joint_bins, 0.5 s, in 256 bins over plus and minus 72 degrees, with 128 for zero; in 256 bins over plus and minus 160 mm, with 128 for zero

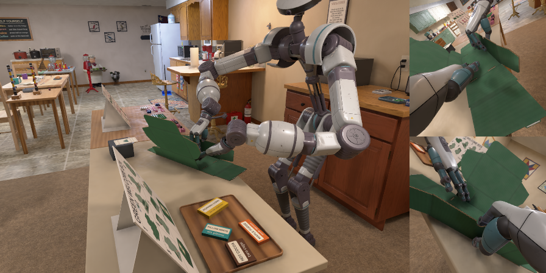R joints 91 44 -100 112 21 -47 69, 669 -42 22, 12 7 -99, 88 45 13, 0, tips 22 43 152, 34 60 154, 6 61 153. L joints 47 41 -30 99 67 -68 -36, 671 209 7, 0 0 -100, -47 88 0, 35, tips 72 -128 92, 38 -177 119, 7 -190 124. Torso joints 475. Base. Camera 1126 1207 586, -35 -87 -35, -93 38 -2

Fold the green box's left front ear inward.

128 128 128 128 128 128 128 0 128 128 128 128 128 128 128 128 128 108 146 139 144 137 135 125 75 128 128 128 128 128 128 128 129 129 128 128 128 128
